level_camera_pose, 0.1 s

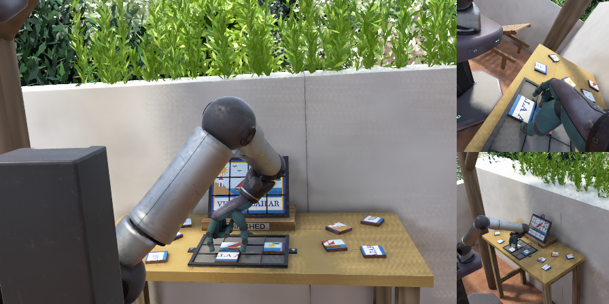R -31 468 1064, -4 98 -20, -99 -1 15, 43, tips 15 7 124, 15 87 125, 6 44 73, -10 40 65, -21 39 58. Base. Camera 500, -1 20 98, 100 6 0
R492617516496598480401499515043t500500500i500500500m500500500r500500500l500500500 B500500500

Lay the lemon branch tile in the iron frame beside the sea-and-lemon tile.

R483612518500600492400501506043r500500501l501500501
